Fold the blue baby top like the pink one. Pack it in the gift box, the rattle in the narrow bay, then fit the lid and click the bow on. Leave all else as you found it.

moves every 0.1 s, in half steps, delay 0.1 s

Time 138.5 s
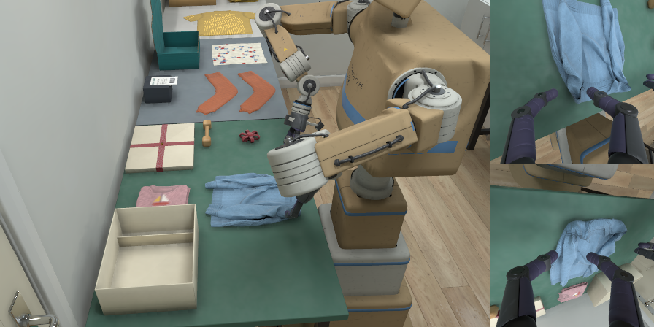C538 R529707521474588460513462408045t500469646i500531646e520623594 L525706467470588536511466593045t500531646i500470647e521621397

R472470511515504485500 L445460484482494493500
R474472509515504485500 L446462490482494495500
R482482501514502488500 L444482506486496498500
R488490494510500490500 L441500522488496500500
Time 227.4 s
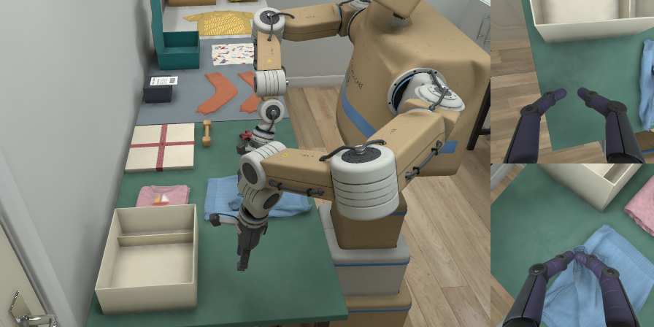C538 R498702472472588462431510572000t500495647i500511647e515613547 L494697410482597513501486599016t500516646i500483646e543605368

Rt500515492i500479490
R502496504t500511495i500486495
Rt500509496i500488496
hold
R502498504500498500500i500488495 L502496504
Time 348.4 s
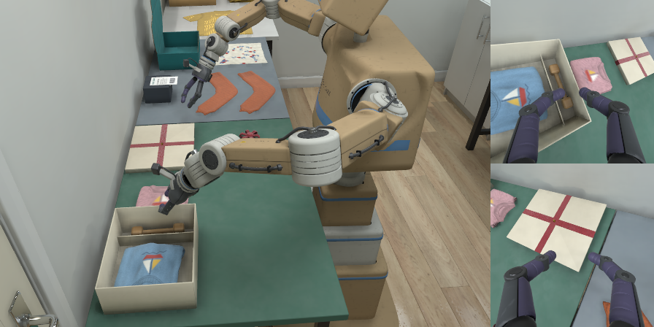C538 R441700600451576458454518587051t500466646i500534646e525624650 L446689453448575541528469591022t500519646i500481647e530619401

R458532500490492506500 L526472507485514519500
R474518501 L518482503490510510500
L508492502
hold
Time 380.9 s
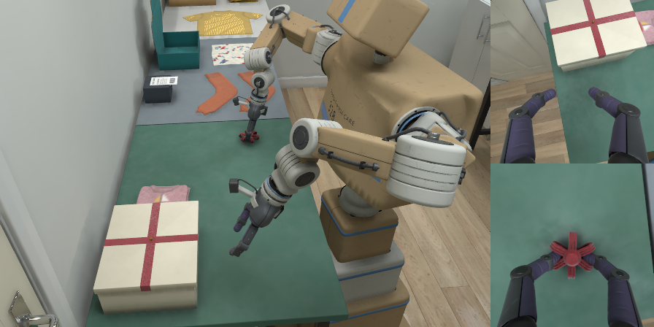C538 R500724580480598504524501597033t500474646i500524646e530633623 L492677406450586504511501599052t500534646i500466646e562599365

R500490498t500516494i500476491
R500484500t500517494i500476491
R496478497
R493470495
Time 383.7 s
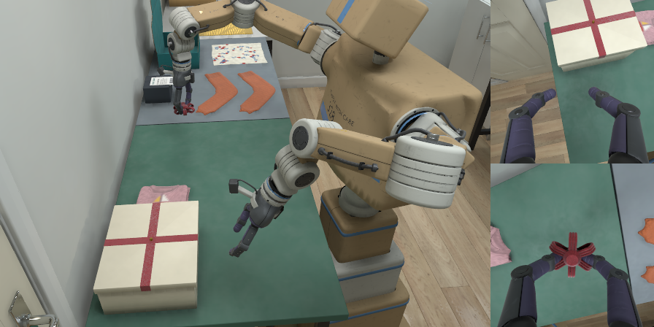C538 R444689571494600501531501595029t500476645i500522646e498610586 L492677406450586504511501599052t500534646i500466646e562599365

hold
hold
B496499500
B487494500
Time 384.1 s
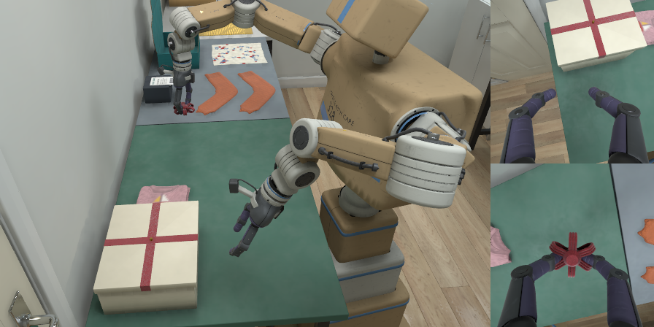C538 R444689571494600501531501595029t500476645i500522646e498610586 L492677406450586504511501599052t500534646i500466646e562599365

B478488500
B476487500
B484492500
B494498503
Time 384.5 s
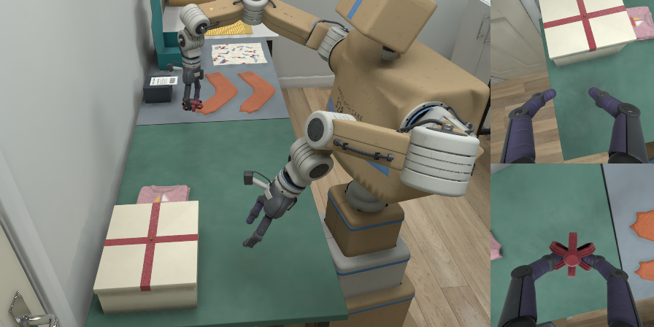C538 R452688578493600501531501595029t500476645i500522646e505609593 L500676413449586504511502599052t500534646i500466646e569599371

B499500511
B500500522
B500500533
B500500542
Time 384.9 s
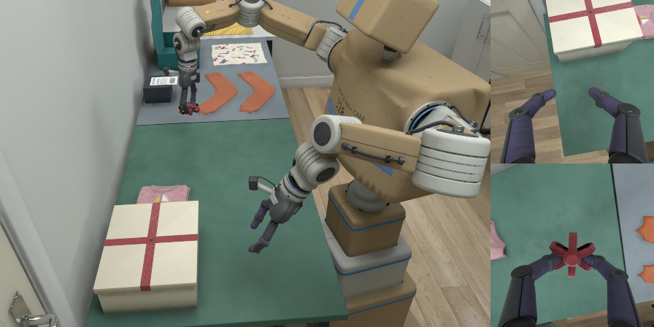C538 R447689570494600501526500596029t500476645i500522646e503610589 L503677408450587502506501600052t500534646i500466646e574599371

B500500551
L501498498 B500500560
B501500567
B501500571
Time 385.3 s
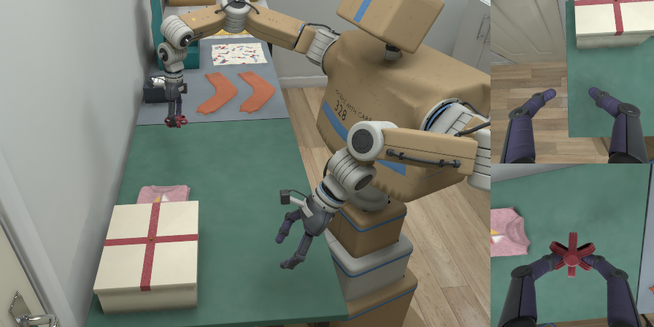C538 R438689547494600500511501599029t500476645i500522646e490610576 L519677395450586494490501600052t500534646i500466646e593599370

B500500577
B500500579
B500500581
B500500582
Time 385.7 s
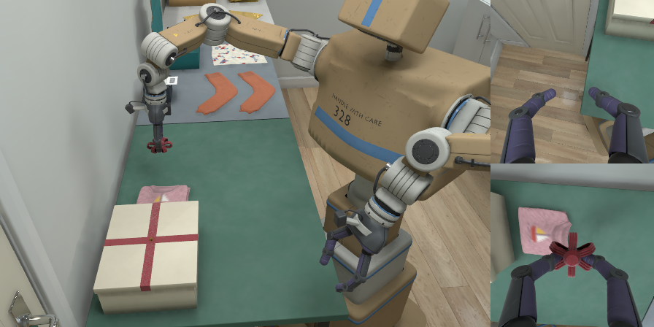C538 R430689510494600499488501599029t500476645i500522646e475610551 L544676381453586483468501595052t500534646i500466646e621599373

B500500579
B500500579
B500500572
B500500568
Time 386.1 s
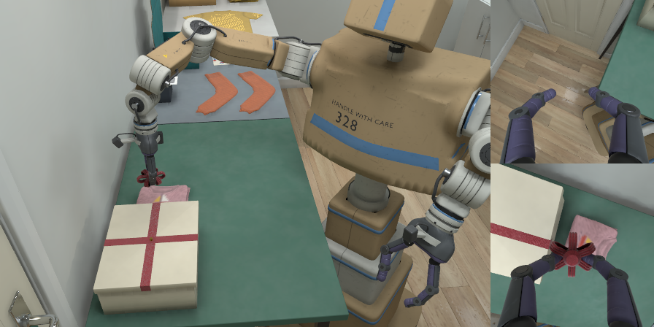C538 R432689472494600497465501594029t500476645i500522646e466610522 L572677373458586472447501585052t500534646i500466646e650599383

B500500561
B500500554
B500500544
B500500534
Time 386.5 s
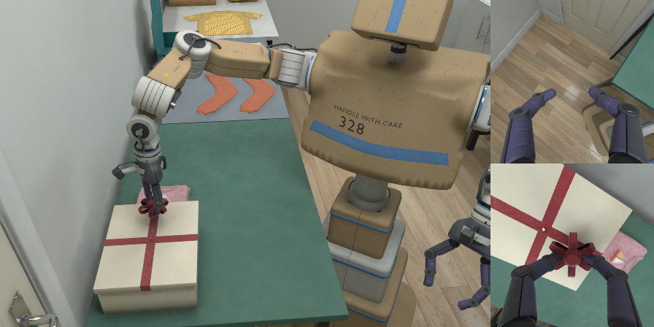C538 R439689445495600496449500586029t500476645i500522646e464610498 L594677371463586465433501574052t500534646i500466646e670599395

B500500524
B500500514
hold
hold
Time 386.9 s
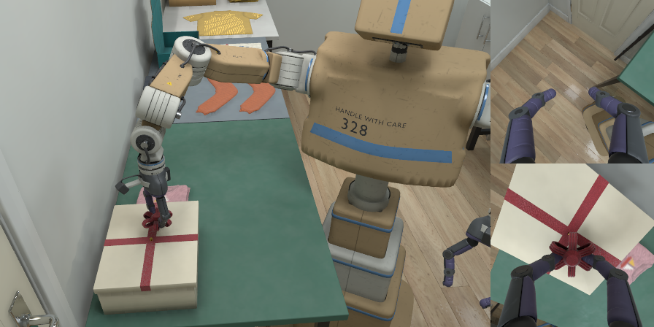C538 R442689435495600496444500583029t500476645i500522646e464610488 L602677371466586463428501570052t500534646i500466646e677599402

hold
R496504493 B500500500
R490510485
R488514481
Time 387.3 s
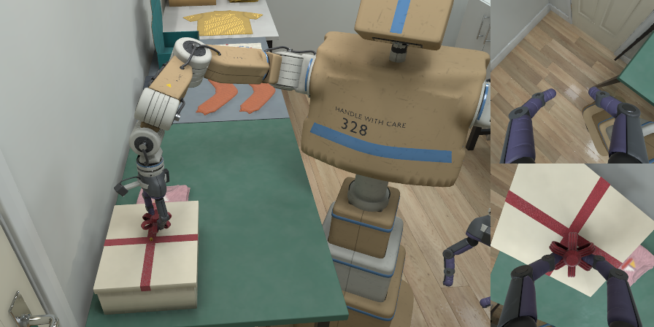C538 R441690434495600496444501583029t500476645i500522646e464610487 L602676371466586463428501570052t500534646i500466646e677599402

R488514481
R492514488
R496514496
R499516498
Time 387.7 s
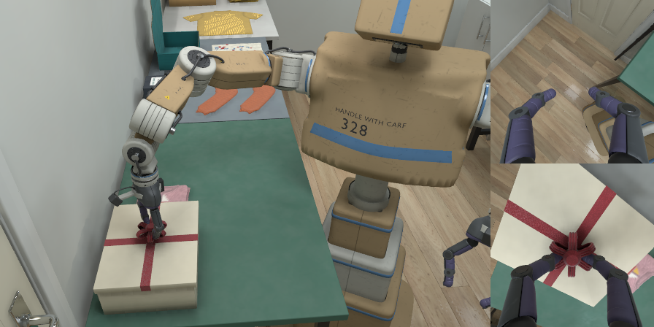C538 R439694430495600496444501583029t500476645i500522646e467613480 L602677371466586463428501570052t500534646i500466646e677599402

R499516498
R500510500
hold
hold
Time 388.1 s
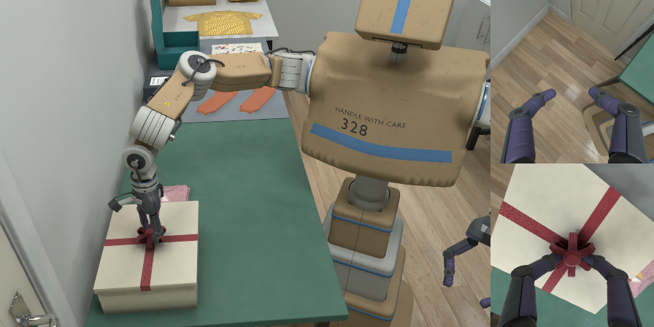C538 R438696430495600496444501583029t500476645i500522646e467615479 L602677371466586463428501570052t500534646i500466646e677599402

hold
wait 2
R503496505
hold
hold
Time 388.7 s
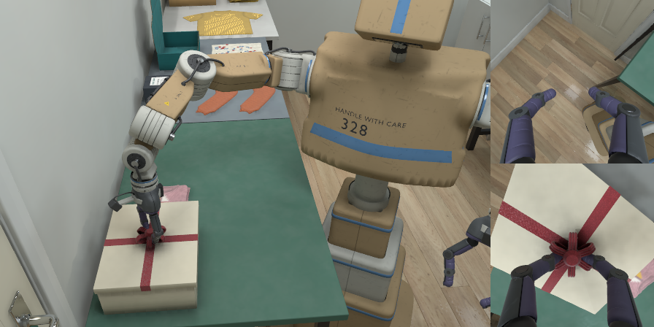C538 R438696430495600496444501583029t500476645i500522646e467615480 L602677371466586463428501570052t500534646i500466646e677599402

hold
R502498504
R503500505
R502500508
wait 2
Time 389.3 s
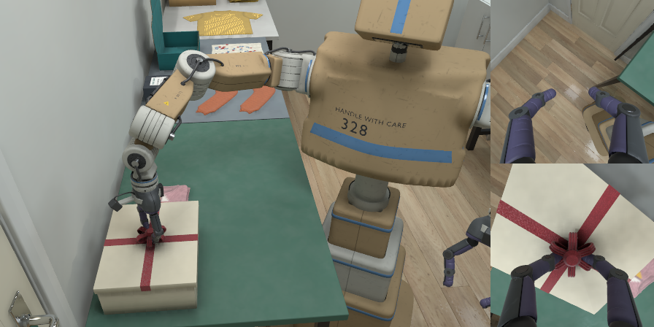C538 R438697430495600496444501583029t500476645i500522646e467615481 L602677371466586463428501570052t500534646i500466646e677599402

hold
R503498505t500521492i500471488
R501500506i500469487
R501502506t500522491i500469486
R502504504
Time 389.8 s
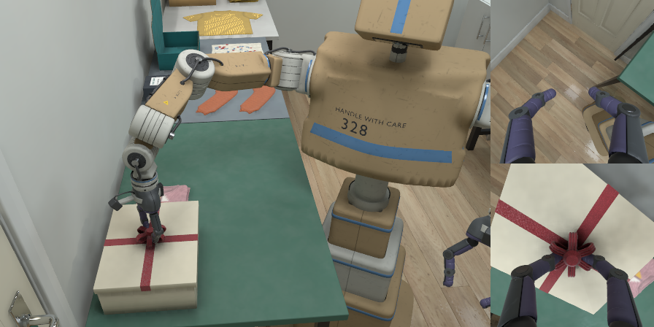C538 R438697431495600496444501583029t500477645i500522646e466615481 L602677371466586463428501570052t500534646i500466646e677599402

R502506504
R502508504
R502510504
R502512504
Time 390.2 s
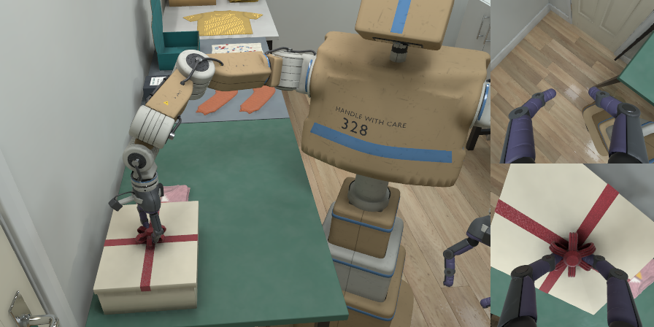C538 R438697431495600496444501583028t500477645i500522646e466615481 L602676371466586463428501570052t500534646i500466646e677599402

R502514504
hold
R500514504
hold
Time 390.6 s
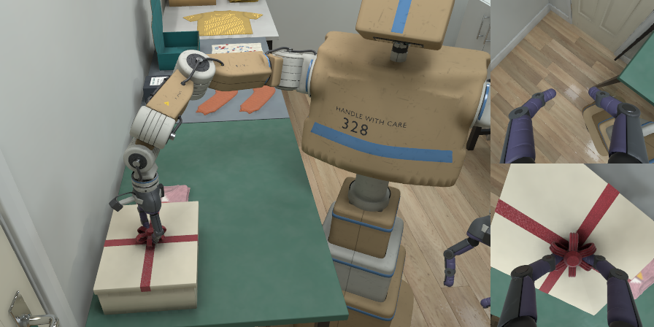C538 R438697431495600495444501583028t500478644i500522646e466616481 L602677371466586463428501570052t500534646i500466646e677599402

hold
R501510506
R501508506
R501504506
R501500506
R501498506
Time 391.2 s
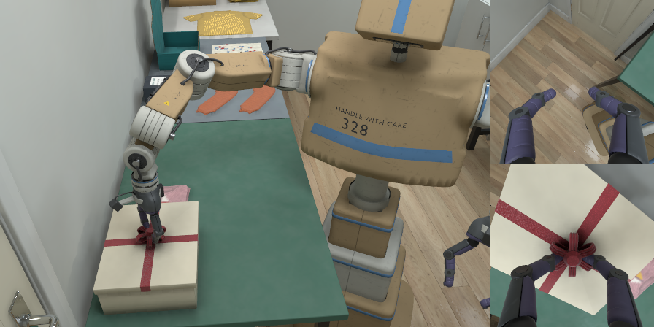C538 R438697431495600495444501583028t500478644i500522646e466616481 L602677371466586463428501570052t500534646i500466646e677599402

R503496505
R503492505
R502490504
hold
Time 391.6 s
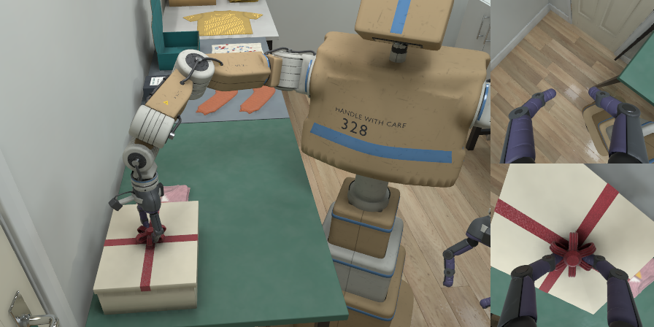C538 R438696431495600496444501583028t500477645i500522646e466615481 L602677371466586463428501570052t500534646i500466646e677599402

hold
hold
R502496504503500496500
R503494501505500493500
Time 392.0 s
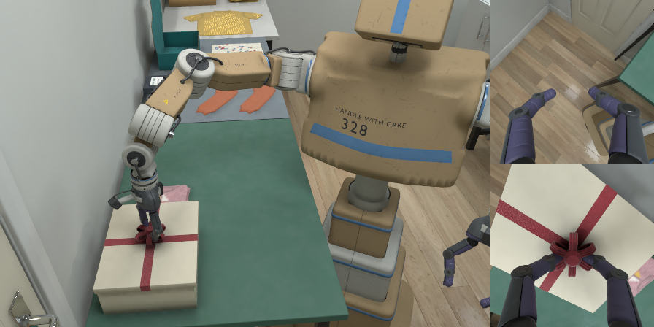C538 R438696431495600496444501583028t500477645i500522646e466615481 L602676371466586463428501570052t500534646i500466646e677599402

R502494499507500492500
R503494496505500493500
hold
R504498503e513506487
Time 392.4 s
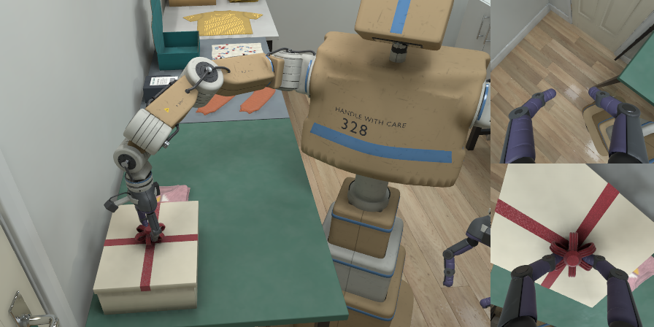C538 R438695430501600500444500583028t500478645i500522646e472617473 L602677371466586463428501570052t500534646i500466646e677599402

R503502505e504502496
R504504504500500500500e506504495
Re505508493
hold
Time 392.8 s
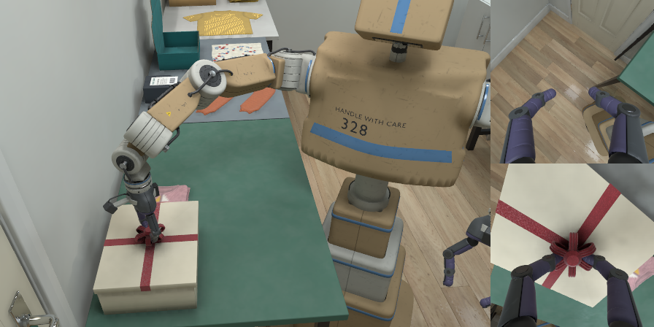C538 R438696430501600500444500583028t500478645i500522646e473617472 L602676371466586463428501570052t500534646i500466646e677599402

hold
hold
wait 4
R504498507
R504500507
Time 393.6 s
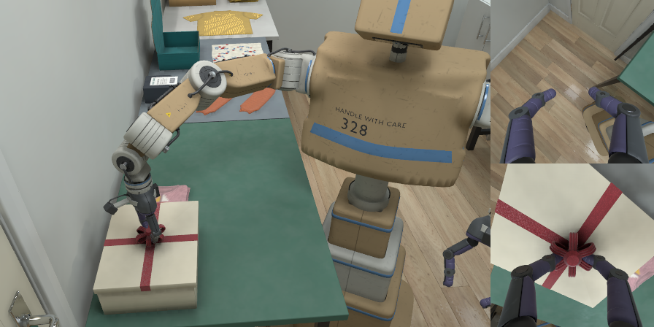C538 R438696430501600500444500583028t500478645i500522646e473618472 L602677371466586463428501570052t500534646i500466646e677599402

R504502507
R505502506
R504502504
R504502504
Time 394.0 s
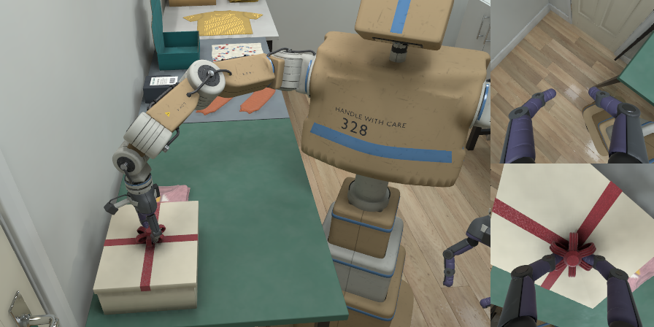C538 R438697430501600500444500583028t500478645i500522646e472618473 L602676371466586463428501570052t500534646i500466646e677599402

R504504504
R504504504
hold
R502504504
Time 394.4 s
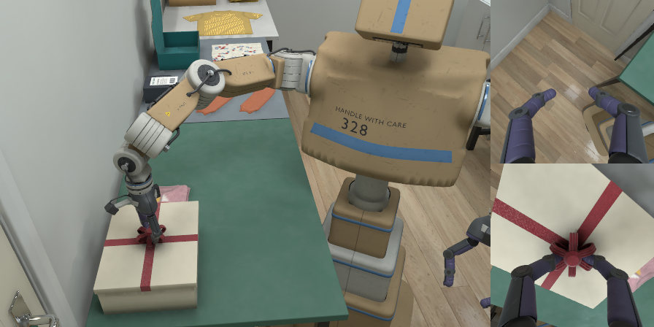C538 R438697430501600500444501583028t500478645i500522646e472618473 L602676371466586463428501570052t500534646i500466646e677599402

hold
hold
R504500504
R504498504
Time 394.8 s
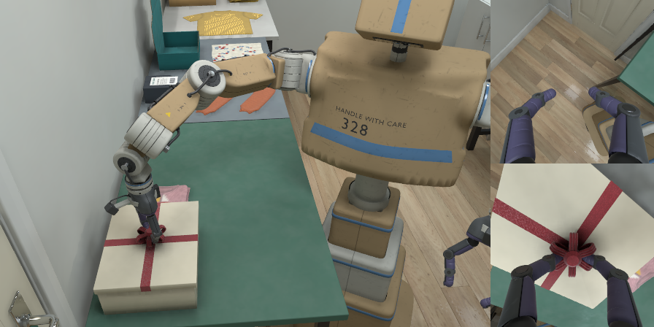C538 R438697430501600500444500583028t500478645i500522646e472618472 L602677371466586463428501570052t500534646i500466646e677599402

R503494505
R503492505
R504492503499500503500
R503494501496500506500
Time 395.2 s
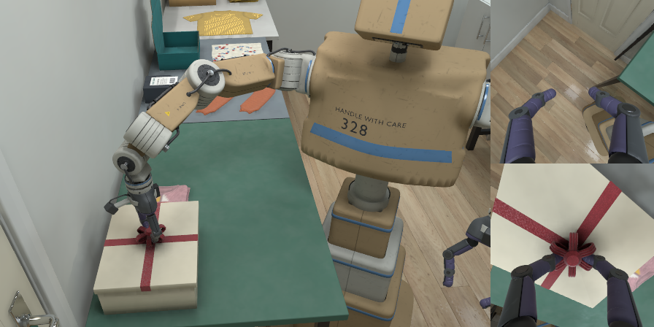C538 R438696430501600500444500583028t500478645i500522646e472617473 L602677371466586463428501570052t500534646i500466646e677599402

R503498501
R502500504
R504502503
hold
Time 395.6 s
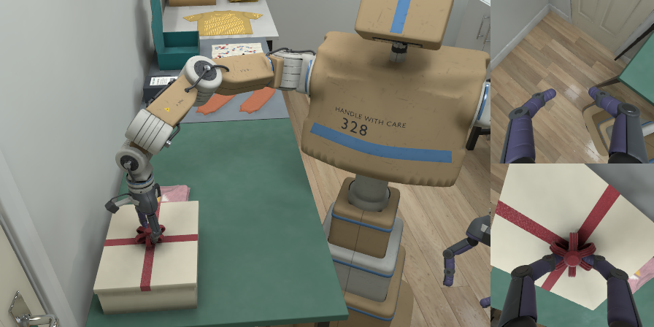C538 R438696430499600499444500583028t500478645i500522646e470616475 L602676371466586463428501570052t500534646i500466646e677599402

hold
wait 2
R505498502
R505500502
R504502503
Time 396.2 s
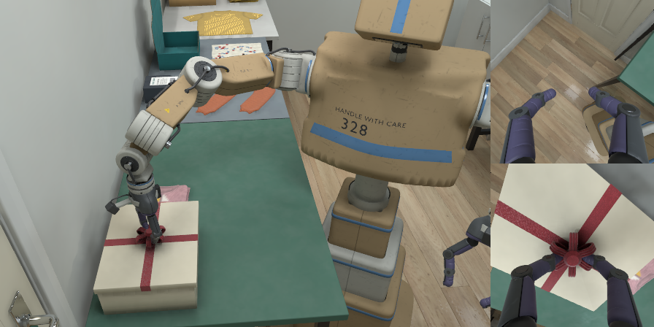C538 R438697430499600499444500583028t500478645i500522646e470617475 L602676371466586463428501570052t500534646i500466646e677599402

hold
R504502504
R504504504
hold
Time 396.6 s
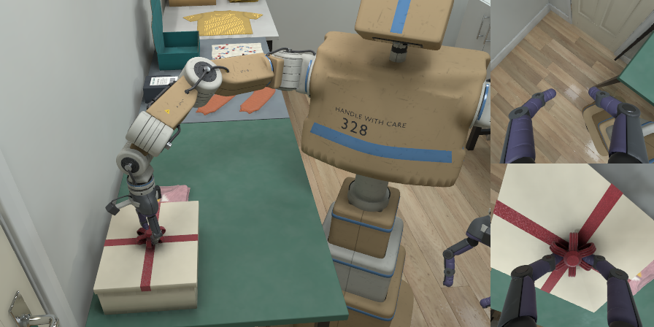C538 R438698430499600499444500583028t500478645i500522646e470617475 L602676371466586463428501570052t500534646i500466646e677599402

R504500503
hold
hold
R504500504
R504502504
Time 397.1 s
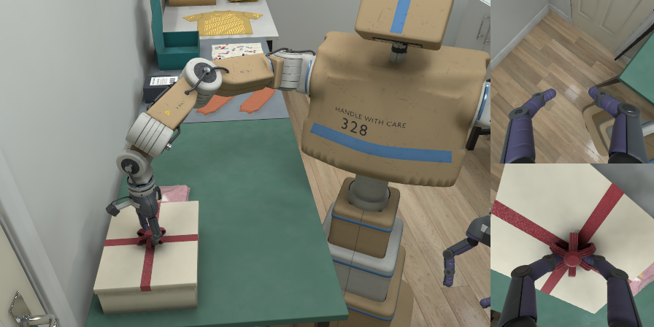C538 R438698430499600499444500583028t500478645i500522646e470617475 L602676371466586463428501570052t500534646i500466646e677599402

R504504504
R504506504
R504506504
R504508504
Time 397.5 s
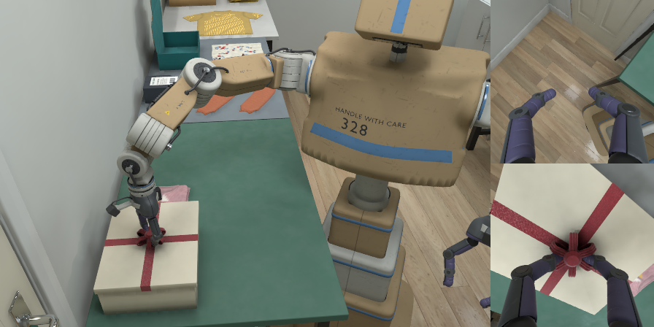C538 R438699430498600499444500583028t500478645i500522646e470618475 L602676371466586463428501570052t500534646i500466646e677599402

R504510504
R504512504
R504514504
R504516504499500498500
R504518504
R504520504
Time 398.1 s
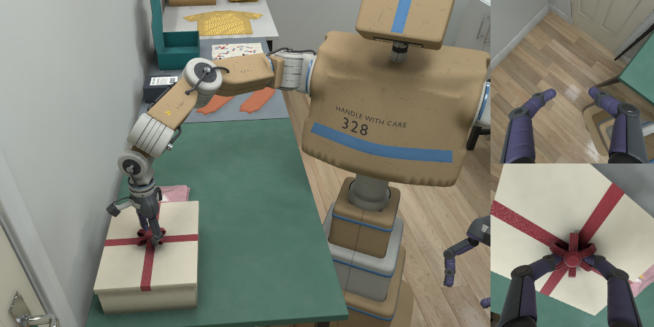C538 R438699430498600498444500583028t500478644i500523645e470618475 L602677371466586463428501570052t500534646i500466646e677599402

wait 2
R503516505
R503514505
R503512505
R504508504
R504506504
R503504505
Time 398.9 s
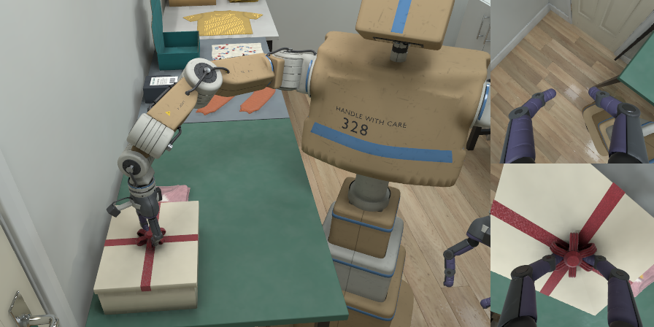C538 R438699430498600499444500583028t500478644i500523645e470618475 L602677371466586463428501570052t500534646i500466646e677599402

R503502505
R504498504
R504496504
R504494504
R502492504
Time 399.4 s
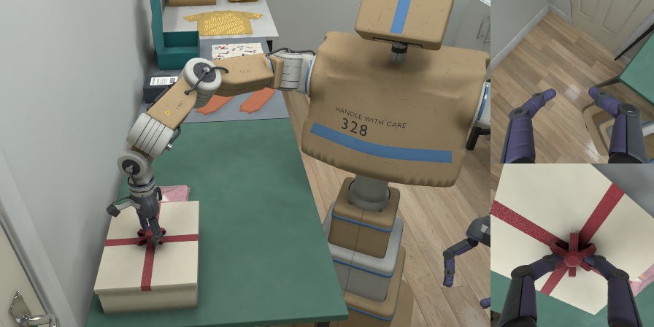C538 R438699430498600499444500583028t500478644i500523645e470618475 L602677371466586463428501570052t500534646i500466646e677599402

R502490504
hold
hold
hold
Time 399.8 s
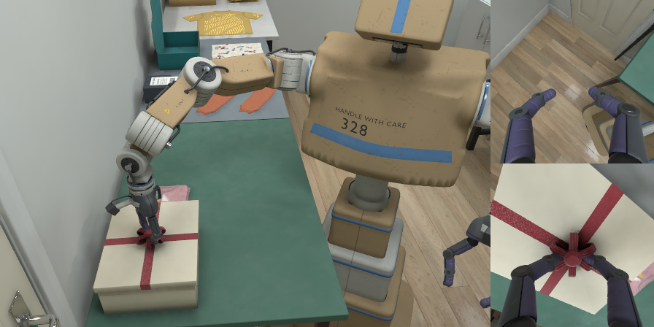C538 R438698430499600499444500583028t500478644i500522646e470617475 L602676371466586463428501570052t500534646i500466646e677599402

R504500504
R504502504
R504504504
R504504503
R502504504
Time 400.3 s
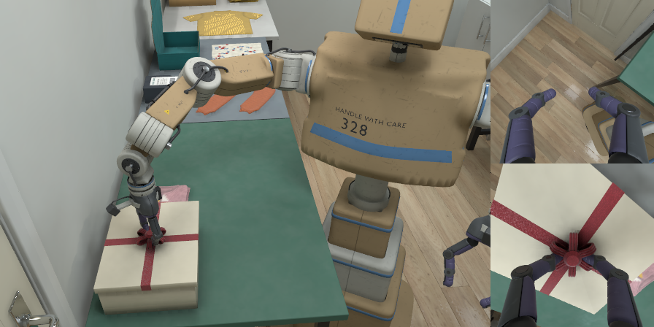C538 R438698430499600499444500583028t500478645i500522646e470617475 L602676371466586463428501570052t500534646i500466646e677599402

R502506504
R504510503
R504512503
R502514504
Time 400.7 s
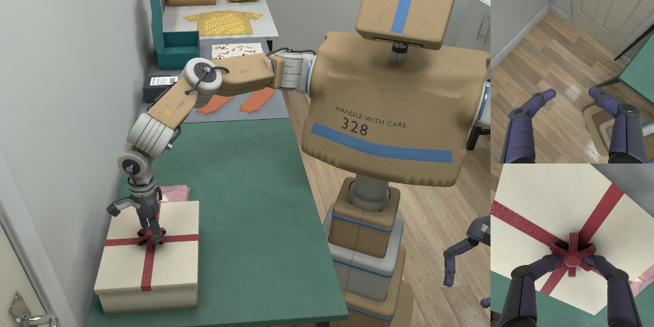C538 R438699430498600499444500583028t500478645i500522645e470618475 L602676371466586463428501570052t500534646i500466646e677599402

R502516504
R502514504
R502512504
R502508504
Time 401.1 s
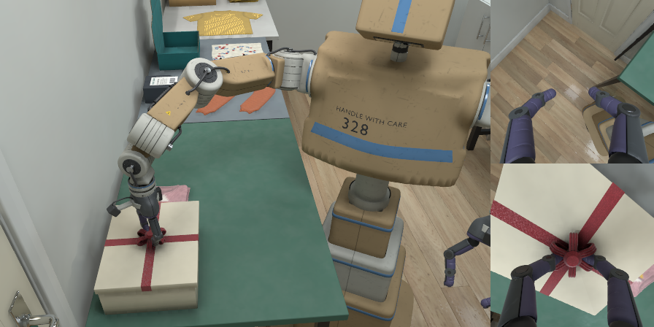C538 R438699430498600499444500583028t500478644i500522645e470618475 L602677371466586463428501570052t500534646i500466646e677599402

R502506504
R502502504
R502500504
hold
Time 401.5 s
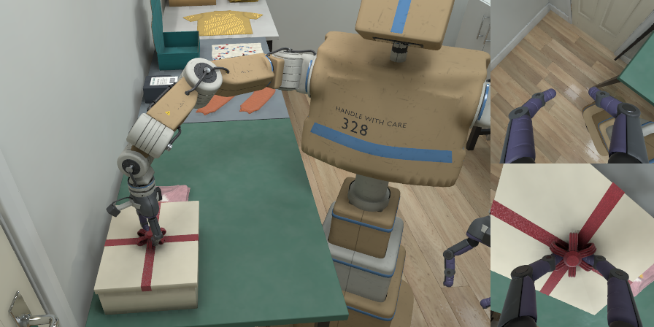C538 R438699430498600499444500583028t500478644i500522645e470618475 L602677371466586463428501570052t500534646i500466646e677599402

hold
Rt500511497i500483495
Rt500501500i500499500
Rt500498500i500502500
Rt500496500i500504500
Rt500489500i500511500
Rt500478501i500522501
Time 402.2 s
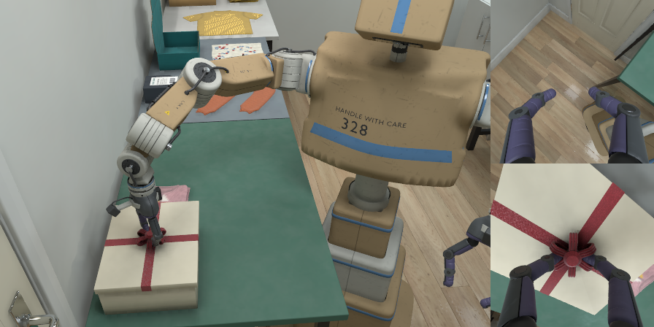C538 R438699430499600499444500583032t500475645i500524645e470618475 L602676371466586463428501570052t500534646i500466646e677599402

Rt500479501i500524501
Rt500492500i500512500
R504496504t500501500i500501500
hold
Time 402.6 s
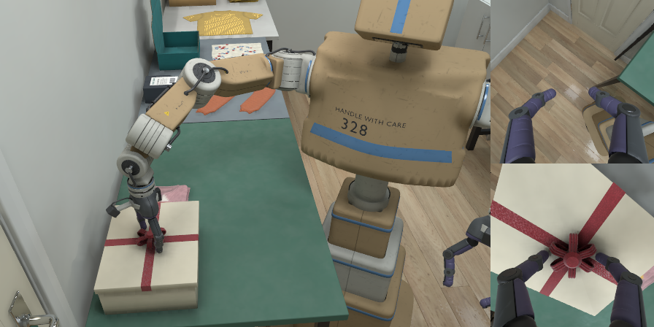C538 R438699430499600499444500583074t500455646i500546646e470618475 L602676371466586463428501570052t500534646i500466646e677599402

Ri500497500
hold
Ri500499500
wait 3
R504494503
R504486503
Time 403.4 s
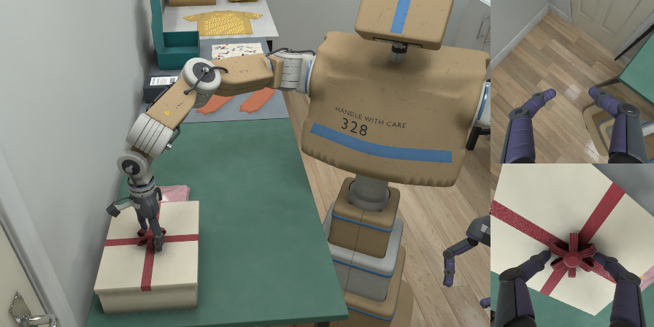C538 R438699430499600499444500583068t500457646i500542646e470618475 L602676371466586463428501570052t500534646i500466646e677599402

R505474506
R507466510
R510460511
R510458511
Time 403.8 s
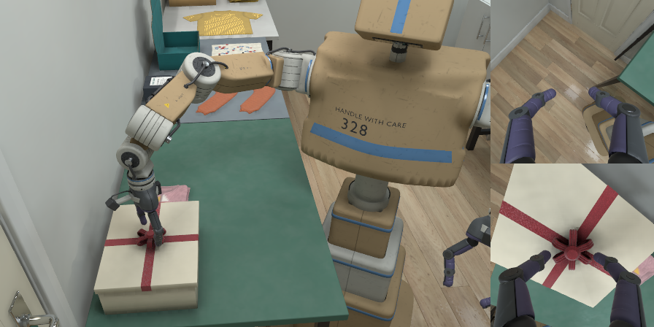C538 R439693430499600498444501583068t500457646i500542646e470614477 L602676371466586463428501570052t500534646i500466646e677599402

R517462520499498503500
R529472539495494507500e462468575
R539476554490492512500e455468601
R543478559488490511500
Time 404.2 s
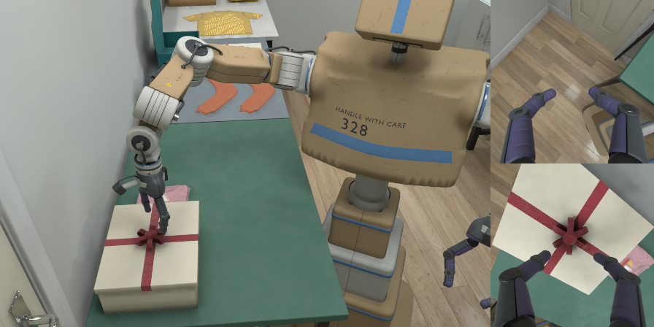C538 R442687435495600496442500581068t500457646i500542646e466609486 L602677371466586463428501570052t500534646i500466646e677599402

R546478560489490510500
R544478556490490512500e484490575
R544480556492490511500e491488570
R545480558492490511500e492496564
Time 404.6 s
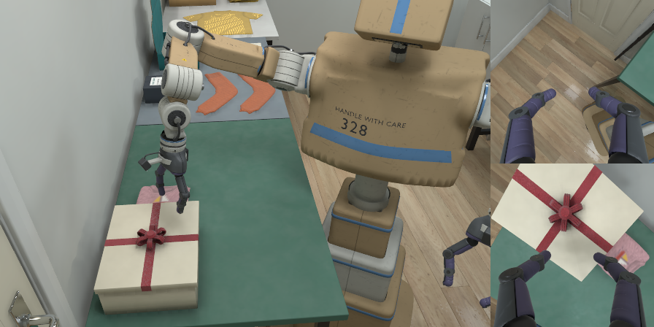C538 R451683447486598486436502577068t500457646i500542646e459605507 L602677371466586463428501570052t500534646i500466646e677599402

R543478559492492511500e495500561
R542478557492492511500e499496556
R542480557492490511500e500500554
R544480556492490511500e501502551
